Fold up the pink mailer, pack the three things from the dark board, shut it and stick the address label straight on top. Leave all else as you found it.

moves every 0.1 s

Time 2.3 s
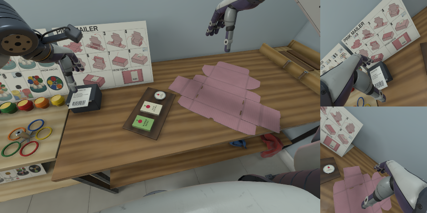C551 R547550361500600500478500598096t515488623i521606624m504606625r487607622l472604602e615546306 L427573341500600500522500402096t515512623i521394624m504394625r487393622l472396602e371557272 E487551

hold
R500499500 L500499500
R500495500e500495500 L500495500e500495500
R500490500e500490500 L500490500e500490500
R500486500e500486500 L500486500e500486500
R500483500e500483500 L500483500e500483500
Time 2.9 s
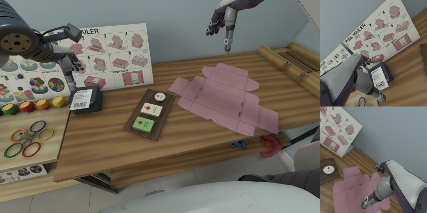C551 R547549361500600500478500598096t515488623i521606624m504606625r487607622l472604602e615546306 L427573341500600500522500402096t515512623i521394624m504394625r487393622l472396602e371557272 E487551

R500478500e499479501 L500478500e500479501
R500476500e499478501 L500475500e501478501
R500475500e499478501 L500475500e501478501
R500477500e500478500 L500478500e500478500
R500480500e500480500 L500480500e500480500
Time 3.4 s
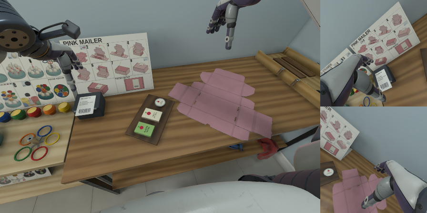C551 R547548361500600500478500598096t515488623i521606624m504606625r487607622l472604602e615545307 L427571342500600500522500402096t515512623i521394624m504394625r487393622l472396602e371556272 E487551

R500482500e500481500 L500481500e500481500
R500481500e500480500 L500481500e500480500
R500481500e500480500 L500481500e500480499
R500477500e500478500 L500478500e500478500
R500478500e500478500 L500478500e500479500
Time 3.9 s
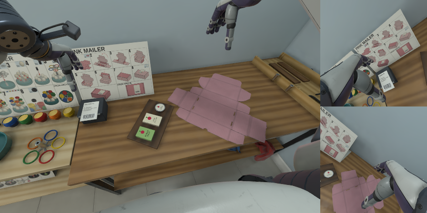C551 R547548361500600500478500598096t515488623i521606624m504606625r487607622l472604602e615545307 L427571342500600500522500402096t515512623i521394624m504394625r487393622l472396602e371556272 E487551

R500479500e500479500 L500478500e500479500
R500480500e500479500 L500480500e500479500
R500479500e500479500 L500479500e500478500
R500480500e500479500 L500480500e500479500
R500479500e500478500 L500479500e500478500
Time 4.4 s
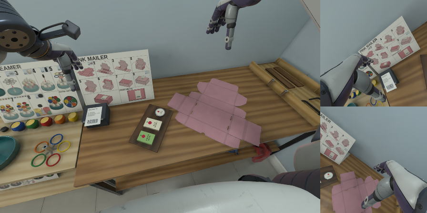C551 R547548361500600500478500598096t515488623i521606624m504606625r487607622l472604602e615545307 L427571342500600500522500402096t515512623i521394624m504394625r487393622l472396602e371556272 E487551

R500477500e500477500 L500477500e500477500
R500477499e500477500 L500477499e500477500
R500477499e500477500 L500477500e500477500
R500478500e500477500 L500478500e500478500
R500477501e500477500 L500477500e500477500
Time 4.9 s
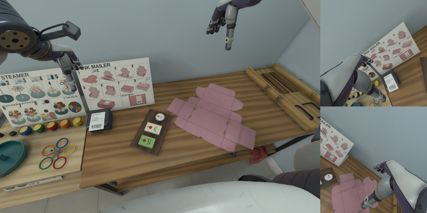C551 R547548361500600500478500598096t515488623i521606624m504606625r487607622l472604602e615545307 L427572342500600500522500402096t515512623i521394624m504394625r487393622l472396602e371556272 E487551

R500478500e500478500 L500478500e500478500
R500478500e500479500 L500478500e500478500
R500479500e500479500 L500479500e500479500
R500482500e501480499 L500482500e500481500
R500486500e502483498 L500487500e499484498
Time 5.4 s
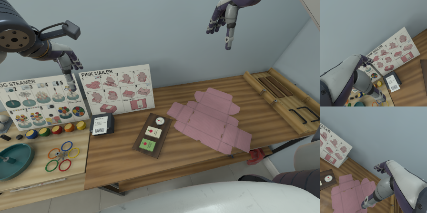C551 R547548361500600500478500598096t515488623i521606624m504606625r487607622l472604602e615545306 L427571342500600500522500402096t515512623i521394624m504394625r487393622l472396602e371556272 E487551

R500491500e502488498 L500491500e499488498
R500495500 L500495500
hold
hold
hold
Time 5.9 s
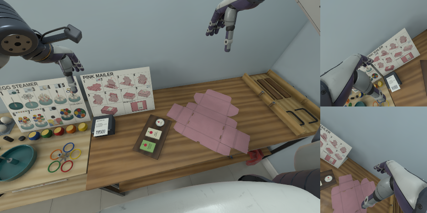C551 R547550361500600500478500598096t515488623i521606624m504606625r487607622l472604602e615546306 L427573341500600500522500402096t515512623i521394624m504394625r487393622l472396602e371557271 E487551

hold
hold
B500497500
B500490500
B500482500
B500473500
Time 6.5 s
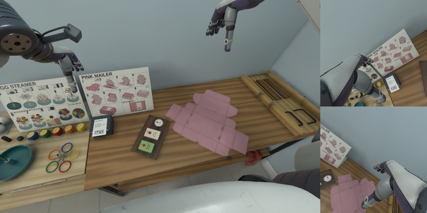C551 R547549361500600500478500598096t515488623i521606624m504606625r487607622l472604602e617546306 L427573342500600500522500402096t515512623i521394624m504394625r487393622l472396602e372557272 E487551

B499464500
B499456500
B500449499
B499444499
B499439500
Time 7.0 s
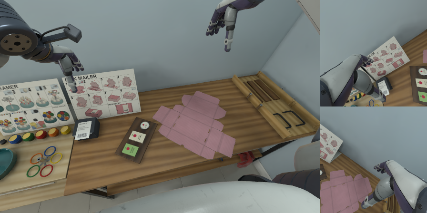C551 R547549361500600500478500598096t515488623i521606624m504606625r487607622l472604602e616546306 L427573341500600500522500402096t515512623i521394624m504394625r487393622l472396602e371557271 E487551

B500435500
B499433499
B499431499
B500429500
B499429500
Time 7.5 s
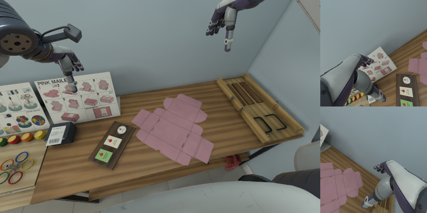C551 R547549361500600500478500598096t515488623i521606624m504606625r487607622l472604602e615546306 L427573341500600500522500402096t515512623i521394624m504394625r487393622l472396602e371557272 E487551

B499431500
B500435499
B499439499
B499444500
B500449500
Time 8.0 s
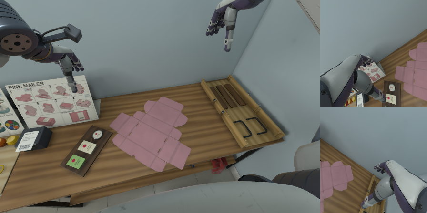C551 R547549361500600500478500598096t515488623i521606624m504606625r487607622l472604602e615546306 L427573341500600500522500402096t515512623i521394624m504394625r487393622l472396602e370557271 E487551

B500456500
B500463500
B500471500
B499479499
B500489499
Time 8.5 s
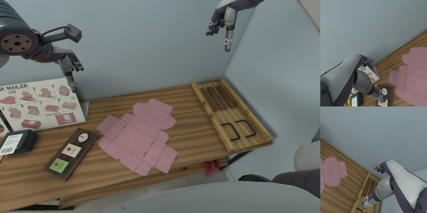C551 R547550361500600500478500598096t515488623i521606624m504606625r487607622l472604602e614546305 L427573341500600500522500402096t515512623i521394624m504394625r487393622l472396602e370557271 E487551

hold
hold
hold
hold
hold
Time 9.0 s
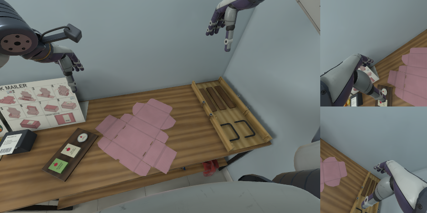C551 R547549361500600500478500598096t515488623i521606624m504606625r487607622l472604602e616546306 L427573341500600500522500402096t515512623i521394624m504394625r487393622l472396602e371557272 E487551

hold
hold
hold
hold
hold
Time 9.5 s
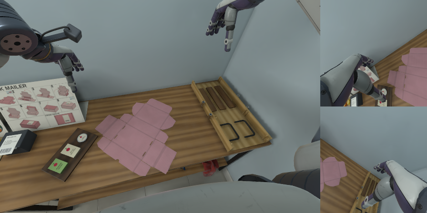C551 R547549361500600500478500598096t515488623i521606624m504606625r487607622l472604602e615546306 L427573341500600500522500402096t515512623i521394624m504394625r487393622l472396602e371557271 E487551

hold
E513503
E534508
E552513
E552513
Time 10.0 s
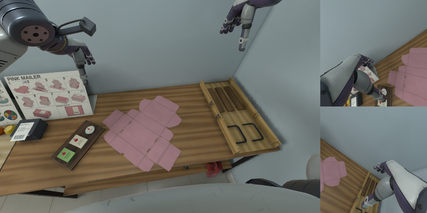C552 R560549355500600500489500599096t515488623i521606624m504606625r487607622l472604602e622545293 L439572349500600500511500401096t515512623i521394624m504394625r487393622l472396602e376556285 E493553

hold
hold
hold
hold
hold
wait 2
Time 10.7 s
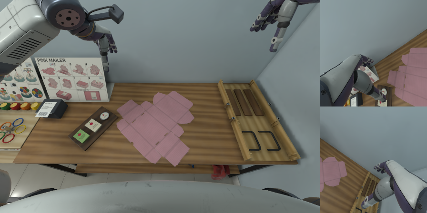C554 R575548347500600500501500600096t515488623i521606624m504606625r487607622l472604602e629545278 L454572355500600500499500400096t515512623i521394624m504394625r487393622l472396602e383556300 E500554

Lt500491501i501493497m500510500r500506501l500507504
Lt498486502i502495498m500513501r499513503l498511505
Lt498470503i503495498m499513501r497514502l497512505
Lt498471501i502495498m499513500r496514502l497512504
Lt501467497i501495498m500513499r498514501l498512503
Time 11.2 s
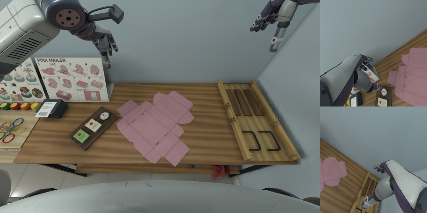C554 R575548347500600500501500600096t515488623i521606624m504606625r487607622l472604602e629545278 L454572355500600500499500400064t513480626i524388622m503413626r484411625l469412609e383556300 E500554

Lt504468493i500495498m501513499r500513500l498512503
Lt506470489i500495497m501513497r501513499l499512502
Lt506472486i500495497m501512497r501513498l501512501
Lt506475482i501495497m500512496r502513498l502511500
Lt505478480m500512495r502512497l504511499
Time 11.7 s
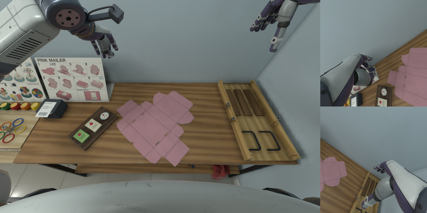C554 R575548347500600500501500600096t515488623i521606624m504606625r487607622l472604602e629545278 L454572355500600500499500400009t521433606i524385620m504433621r486433623l469431611e383556300 E500554

Lt505481480i501495497m500511495r502512496l504511499
Lt504486484i500495497m501511494r501512496l504510498
Rt500506501i501508497m500493500r500496500l500495503 Li500495497m501510494r501511495l504510497
Rt498511502i502505498m500487501r500487503l499489505 Li500495497m500510493r502511494l504510497
Rt498526503i502505498m499487501r498487502l497488506 Lt502499499i501495497m500509493r502511494l504510496
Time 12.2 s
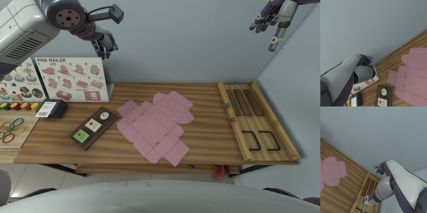C554 R575548347500600500501500600092t514497625i522610623m504597626r487598623l471596606e629545278 L454572355500600500499500400000t527417588i524383619m505451611r489452614l477448608e383556300 E500554

Rt498529502i502505497m498490501r496486502l497488505 Lt503500499i501495497m500509493r501510493l503510496
Rt501532498m500487499r497486501l498488504 Lt503500499i501495497m500508492r501510493l504509495
Rt503532494i501505497m501487499r499487500l498488503 Lt503500499i500495497m500508492r502509492l506508495
Rt505531490m502487498r501487499l499488502 Lt503500500i500495497m500507492r503508492l507508495
Rt506529487m501487497r501487498l500488501 Lt503500500i500495497m500506492r501508491l507508494
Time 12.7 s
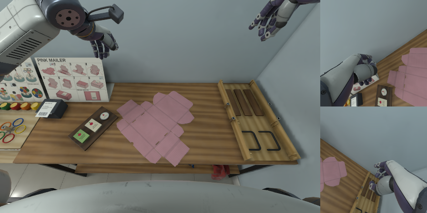C554 R575548347500600500501500600032t517547619i524612622m504577625r485576624l467577612e629545278 L454572355500600500499500400000t532417588i525378616m505463598r491467602l474465600e383556300 E500554

Rt506526483i500505497m501488496r502487498l502488501 Lt503500499i500495497m500506491r501507491l509506494
Rt506523481m500488496r502488497l503489500 Lt503500499i501495497m500505491r500507491l508503496
Rt505520479i500505497m500489495r502488496l504489499 Lt498500500i501495497m500505491r500506491l506503495
Rt504516483i501505497m500489495r501488496l504489499 Lt495500501i501495497m500504491r500505491
Rt503510489m500489494r501489495l504490498 Li500495496m500502492r500503493
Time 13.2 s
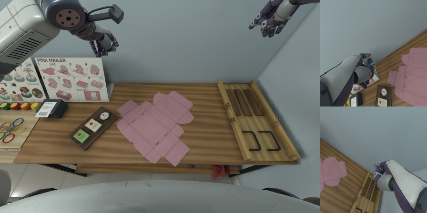C554 R575548347500600500501500600000t525581591i524614621m505558617r487556618l473558612e629545278 L454572355500600500499500400000t531417588i526371611m505471583r492476588l482469594e383556300 E500554

Ri501505497m500490494r501489494l505490497 Lt496500500i500496496m500500494r500502494l505500497
R499501501500500501500i500505497m500490493r502489494l504490497 Li500496496m500499496r500501495l505500497
R497503502499501502500t503500498i500505497m500491493r502490493l504490496 Li501495495m500499496r500500495l505500497
R495507504498502504500t504500499i500505497m501491492r502490493l504490496 Lt499500500i501493493m500499496r500500496l505500497
R492511506497503507500t504499500i501505497m500492492r501491492l505491495 Li501493493m500498497r500500496l505500497
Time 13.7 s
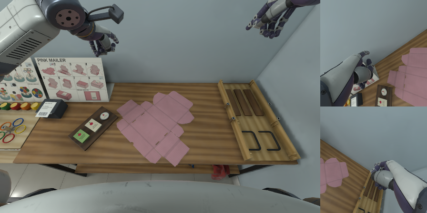C554 R573550349495600498503502600000t531582589i524616620m505542605r490539607l475544607e629545279 L454572355500600500499500400000t528417587i526362603m505470576r492476581l482470591e383556300 E500554

R489514508496504510500t505499500i501505497m500493491r501492492l506493496 Li501493493m500498497r500499496l505500497
R486518510495506512500t505498501i501505497m500493491r501492492l507494496 Lt499500500m500498497r500499496l505500497
R483522512494507514500t505499500i500505497m500494491r501493491l507495496 Lm500498497r500499496l505500497
R481525513493509516500t503501497i500505497m500494491r501493491 Li500498498m500498497r499499496l505500497
R479528513491511518500t502502497i500505497m500495491r501494491l507497497 Lm500498497r499499496l505500497
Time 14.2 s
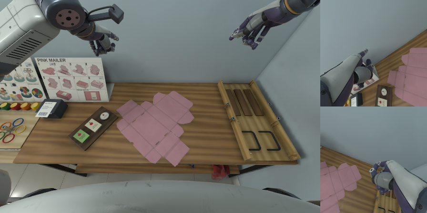C554 R563561354469595490514515598000t537582588i524618619m505531590r492527593l479535602e627550282 L454572355500600500499500400000t527417587i527356596m505466571r492474575l484471588e383556300 E500554

R477531514489513520500t496501499i501505497m501496491r501495491l505499498 Li500498497m500498497r499499496l504500497
R476534515488515522500t493501500i501505497m501498492r500497493l504500498 Lm500498497r500499496l504499497
R475537514486517524500i501505497m500499494r500499494 Li500498497m500498497r500499496l504499497
R474541514483520525500t495500500i500505497m500500495r500500495l503500498e495519505 Li500497496m500497497r500498496l504500497
R474544514480522526500t497500500i500505497m500501496r500500496l503500498 Ll504500496
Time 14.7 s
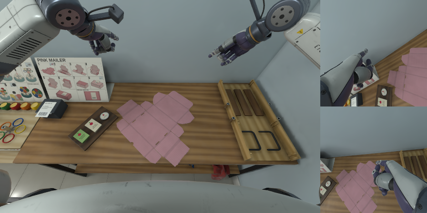C554 R548580362429568484529550582000t530583587i525625615m506529579r492523582l481533599e624560285 L454572355500600500499500400000t527417587i527355595m505462566r492471569l484472585e383556300 E500554

R475548514477525527500t497500500i500505497m500502497r500501496l503500498 Li500498497m500497498r499498497
R475552513474527527500i500505497m500502497r500501496l503500498 Li500499499r499498497l503500497
R474555509470529530500i500505497m500502497r500501496l504500498 Lr499498497l503500496
R472551503466529533500i501504496m500502496r500501496l504500497e493529497 Lr500498497
R474534499467525533500t499500500i501504496r500501496e495521496 Lr500498497l503500497
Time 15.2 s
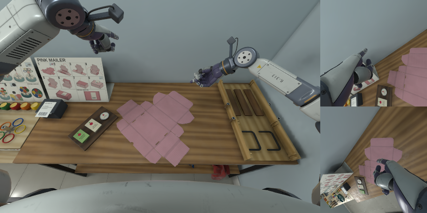C554 R532605367401514506515595527000t527583587i525631609m506532573r492525575l483531595e620576286 L454572355500600500499500400000t527417587i527354594m505460564r491468564l485472580e383556300 E500554

R477515497472519531500i501506495m500502497r500501497l503500497e497515496 Lr499498497l502500497
R482503498476515529500i501508493m500502497r499502497l504500497e499511495 Lr499498497l502500497
R487498501478514528500i500506494m500502497r499502497l504499497e499509496 Lr499498497l502499497
R492498505477515526500i500504496m500502497r499502497l504499497e499507497 Lr500497498l502499497
R497501509476516525500i500504495m500502497r500502497l504500497e499507497 Lr500497498l501499497
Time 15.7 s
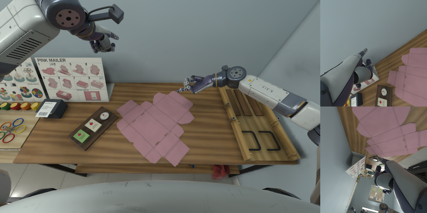C554 R525605370412473539465592485000t527583587i526640602m506535568r491528569l484530592e619582284 L454572355500600500499500400000t527417587i527354594m505460564r491463560l485472576e383556300 E500554

R502504514475518525500i501504496m500502498r500502497l503500497e499507497 Ll501500497
R506508517474520524500i501504496m500503498r500502497l503500497e499508496 Ll501500496
R509512519472522523500i501504496m500503498r500502497l503500497e498507498
R512516520471523522500i500503496m500503498r499502497l503500497e498507497 Ll500500497
R515522520469523521500m500502498r499502497l503500497e498507498 Ll500499497
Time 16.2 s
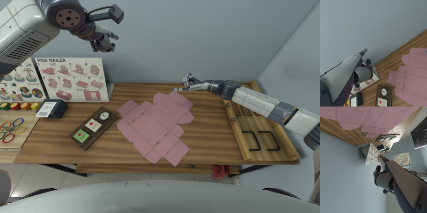C554 R531611381450473582422554470000t527583587i527645596m506540565r491532564l485530588e618585283 L454572355500600500499500400000t527417587i527354594m505460564r491462559l484472571e383556300 E500554

R517529517468523519500i500499501r499502498l503500496e498506498 Ll500499497
R518535513467523517500r500503498e498506498 Ll500499497
R517541506466523516500r500503498l503500496e498506498 Ll500499497
R515546499465522515500r500503498l503500496e498506498 Ll500499497
R514549493465521514500r499503498l503500496 Ll500499497
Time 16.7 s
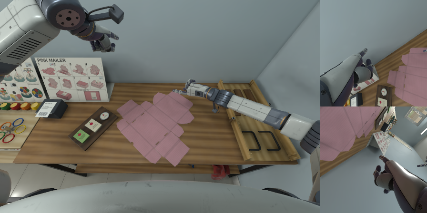C554 R542635385491524597401511488000t526583587i527643597m506540564r491536559l486529584e617589282 L454572355500600500499500400000t527417587i527354594m505460564r491462559l482471567e383556300 E500554

R515550488463521513500l502500496 Ll500499497
R517551484460524513500l502500496e498504500 Ll500499497
R520544484460527512500l502500496e498505499 Ll500499497
R520534484463527510500l502500496e497505499 Ll500498497
R521522487468527509500l502500496e498503500
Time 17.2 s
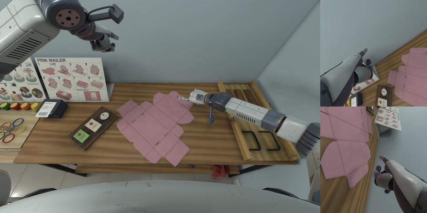C554 R553660376516581556406495534000t526583587i527643597m506540564r490538558l486529580e615591282 L454572355500600500499500400000t527417587i527354594m505460564r491462559l481469562e383556300 E500554

R520516488472527508500l502500496e498502501 Ll500498498
R518511488476525506500l502500495e498502501 Ll500498497
R516508488478524505500r500499501e498502501
R514506487480523505500l502500495e498502501 Ll500498497
R513504488482522504500e498502501
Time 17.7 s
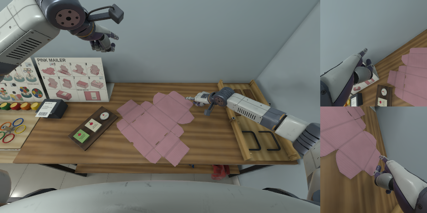C554 R562666367520598509431508572000t526583587i527643597m506540564r490538557l484529577e615592282 L454572355500600500499500400000t527417587i527354594m505460564r491462559l480466558e383556300 E500554

R511502488484520503500l502500495e498502501 Ll500498498
R509501488486517502500e498502501 Ll500498498
R507501489488515502500l502500496 Ll500498498
R505501491490513502500l502500496 Ll500498498
R505500493491510501500l501500496
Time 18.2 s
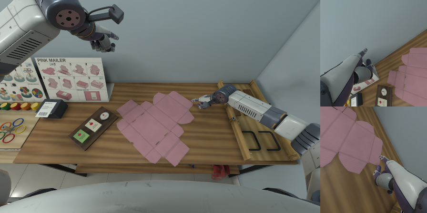C554 R566667360514597481454524586000t526583587i527643597m506540564r490538558l484528572e614593282 L454572355500600500499500400000t527417587i527354594m505460564r491462559l479463555e383556300 E500554

R504499495493507500500l501500496 Ll500499499
R502499496496505500500l501501497
R500499498498503500500l500501497
R500500499l500501497
R500500500l500501497
Rl500501497
Rl501501497
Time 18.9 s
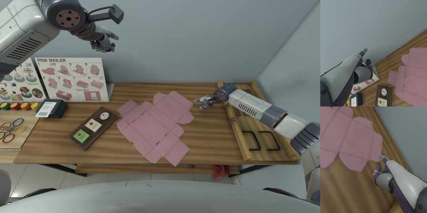C554 R566666358512596474459529587000t526583587i527643597m506540564r490538558l482529566e614593283 L454572355500600500499500400000t527417587i527354594m505460564r491462559l479462554e383556300 E500554

Rl501501497 L498503500499501500500
Rl501501497 L490520497497505501500
Rl500502497 L481538495494509502500
L475547493492511502500
Rl500502498 L474547493492512502500
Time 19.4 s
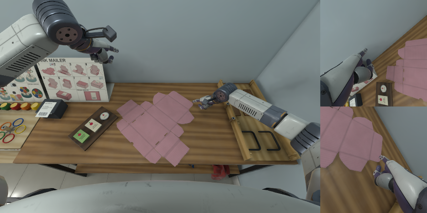C554 R566666358512596474459528587000t526583587i527643597m506540564r490538558l481531562e614593283 L447585353497600492488492401000t527417587i527354594m505460564r491462559l479462554e377561293 E500554

Rl500502497 L475547494493512503500
L477547494493511503500
Rl500502497 L477547493492511502500
L476547493492511502500
Rl500502498 L475548494493512502500e492506484
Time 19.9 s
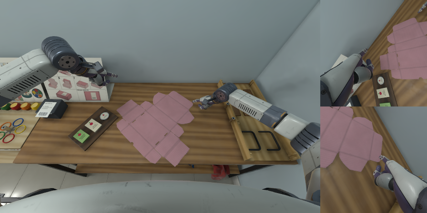C554 R566666358512596474459528587000t526583587i527643597m506540564r490538558l480534558e614593283 L433611349489597479468477408000t527417587i527354594m505460564r491462559l479462554e370568282 E500554

Rl500502498 L476547494493512502500e494506487
Rl500502498 L477547493492511503500e497506492
Rl500502498 L477547493493511503500e499509494
Rl500502498 L479548494493510502500e500511495
L481549494494509502500
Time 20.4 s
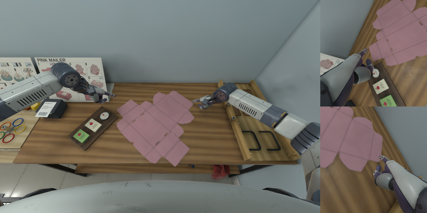C554 R566666358512596474459528587000t526583587i527643597m506540564r490538558l479537555e614593283 L421636346479593469451463421000t527417587i527354594m505460564r491462559l479462554e368572277 E500554

L486551496496507501500
L491553497498505501500
L496552499499502501500
L499549500
L500531500
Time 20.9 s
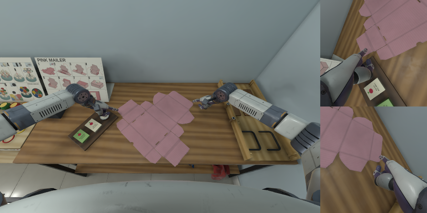C554 R566666358512596474459528587000t526583587i527643597m506540564r490538558l479538554e614593283 L416664344475591466446458427000t527417587i527354594m505460564r491462559l479462554e373582279 E500554

hold
hold
hold
hold
hold
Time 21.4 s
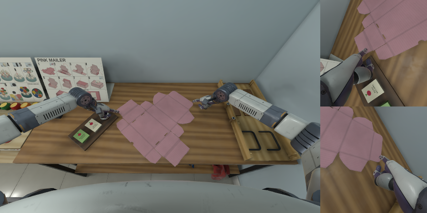C554 R566666358512596474459528587000t526583587i527643597m506540564r490538558l479538554e614593283 L416666344475591467446458427000t527417587i527354594m505460564r491462559l479462554e373583279 E500554

R500518500 L500516499500501500500
R500535499 L499531498
R500541498 L500534498
R500536499500500500500 L500527499e508509505
R500527499 L500520499
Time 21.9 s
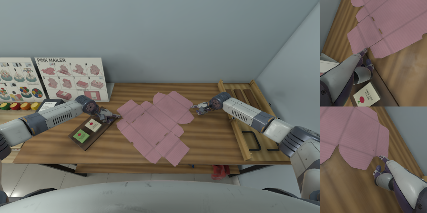C554 R566683358512596474459529587000t526583587i527643597m506540564r490538558l479538554e609599283 L416680343475591466446458427000t527417587i527354594m505460564r491462559l479462554e377588280 E500554

R500516500 L500512500500500500500
R500508499 L500507499
hold
Li501499498
Li502498497
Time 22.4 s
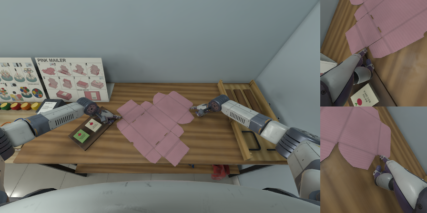C554 R566686358512596475459528587000t526583587i527645595m506540564r490538558l479538554e607601283 L416682344475591467445459427000t527417587i527353593m505460564r491462559l479462554e378590281 E500554

R501502501i501498501 L501501500i502497495
R502501503i501499501 L506500497499501501500i502497495
R505501506500502500500i500497503 L514498494498502502500i502497495
R511503512501504500500i499497504 L523497489497504503500i501497495
R517504518503506501500i497496505 L530496483496506503500
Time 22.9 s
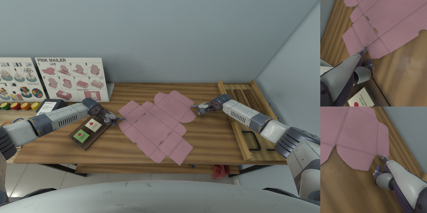C554 R570686362510597477462525589000t526583587i527644596m506540564r490538558l479538554e607601283 L423682340472589465444455430000t527417587i527350589m505460564r491462559l479462554e379590281 E500554

R516506523504507502500i498496506 L535495477495508504500i501498498
R510507526505508502500i498496505 L536495473494510505500i501500500
R498507529505509501500i498496504 L532495470493511506500i501503505
R485508530506508501500i498501498 L526495468493510506500i501508511
R473508529505505501500i499503495 L517497467495508505500i501508511
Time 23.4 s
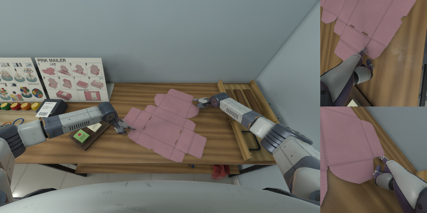C554 R568689377503599487474513596000t526583587i525643597m506540564r490538558l479538554e599604288 L438678324458583464438444445000t527417587i527353592m505460564r491462559l479462554e382593284 E500554

R465507526504503500500i500503495 L508499468496505503500i501509511
R459504523504501500500i503502497 L499501470497502502500i500509511e493497493
R458503518503500500500i504501500 L494503473
R458502515502500500500i505496505 L490503477i501506507
R459501512502500500500i503496505 L488504479i502499498
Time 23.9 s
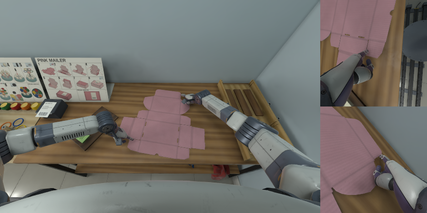C554 R547691388501600493476507597000t526583587i529644595m506540564r490538558l479538554e581607297 L438677310456582464436443448000t527417587i527358599m505460564r491462559l479462554e378591279 E500554

R465502509502500500500i500494507 L488504484i501496496
R471502506i498496505 L489503488i500496496
R483502503i497496505 L493503494i500497495
R494500501 L496501498i499497495
R502491501500499500500i502498502 L496492498i499497495
